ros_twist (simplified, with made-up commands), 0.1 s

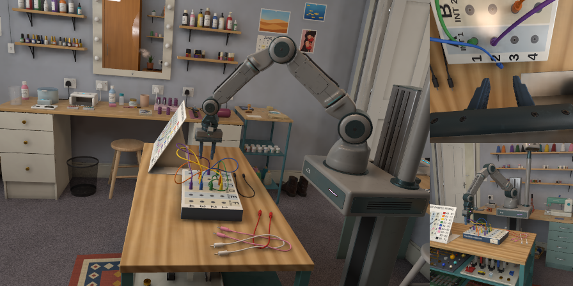R 541 -267 910, 1 -6 -100, 100 -2 1, 38. Base. Camera 774 1093 1393, -18 -94 -29, -98 16 9

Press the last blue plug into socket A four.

twist: {linear: {x: 0.000, y: 0.000, z: 0.000}, angular: {x: 0.00, y: 0.00, z: 0.00}}
gripper: {position: 0.038}
cmd_vel: {linear: {x: 0.000, y: 0.000}, angular: {z: 0.00}}
